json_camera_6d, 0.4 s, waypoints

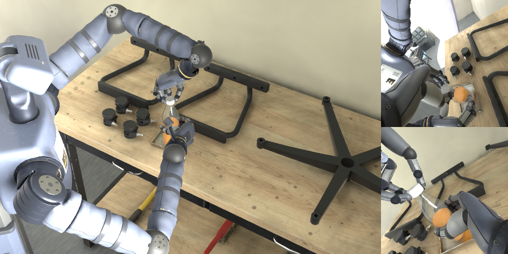R -62 -11 1819, -50 -25 83, 84 -36 39, 52, tips 15 8 125, 21 75 125, 4 75 125, -13 74 122, -27 73 110. L -70 -93 1746, 0 74 67, 98 13 -14, 19, tips 22 -28 124, 24 -63 125, 5 -61 125, -10 -43 56, -22 -42 51. Camera 2211, 0 -74 -67
{"right": {"position": [-0.062, -0.011, 1.819], "rotation": [-0.206, -0.897, -0.391, 0.844, -0.365, 0.393], "gripper": 0.052, "thumb": [0.015, 0.008, 0.125], "index": [0.021, 0.075, 0.125], "middle": [0.004, 0.075, 0.125], "ring": [-0.013, 0.074, 0.122], "little": [-0.027, 0.073, 0.110]}, "left": {"position": [-0.070, -0.093, 1.746], "rotation": [0.195, -0.655, 0.730, 0.981, 0.132, -0.144], "gripper": 0.019, "thumb": [0.022, -0.028, 0.124], "index": [0.024, -0.063, 0.125], "middle": [0.005, -0.061, 0.125], "ring": [-0.010, -0.043, 0.056], "little": [-0.022, -0.042, 0.051]}}

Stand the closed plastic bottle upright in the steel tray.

{"right": {"position": [-0.057, -0.007, 1.812], "rotation": [-0.209, -0.895, -0.395, 0.833, -0.374, 0.407], "gripper": 0.061, "thumb": [0.016, 0.003, 0.125], "index": [0.021, 0.081, 0.126], "middle": [0.004, 0.080, 0.125], "ring": [-0.013, 0.079, 0.122], "little": [-0.027, 0.078, 0.110]}, "left": {"position": [-0.070, -0.099, 1.741], "rotation": [0.073, -0.668, 0.741, 0.997, 0.046, -0.056], "gripper": 0.028, "thumb": [0.022, -0.023, 0.124], "index": [0.024, -0.067, 0.126], "middle": [0.005, -0.066, 0.125], "ring": [-0.010, -0.042, 0.056], "little": [-0.021, -0.041, 0.053]}}
